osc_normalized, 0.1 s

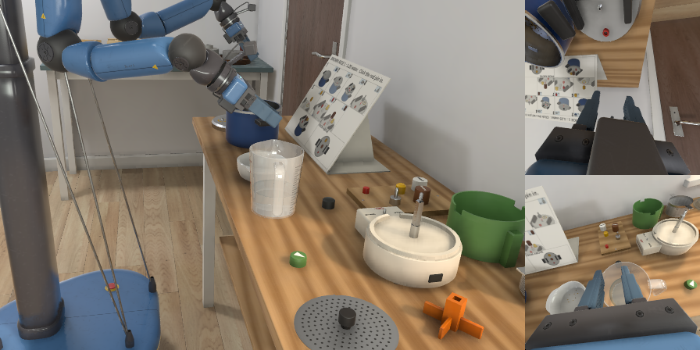R 490 -385 213, 81 -5 -59, -6 -100 0, 32. L 596 316 241, 59 -18 -79, 30 95 1, 45. Base. Camera 226 -1372 488, 23 90 -37, 97 -22 5

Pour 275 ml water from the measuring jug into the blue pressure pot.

[0.000, 0.000, 0.000, 0.000, 0.000, 0.000, 0.31, 0.000, 0.000, 0.000, 0.000, 0.000, 0.000, 0.05, 0.000, 0.000, 0.000]
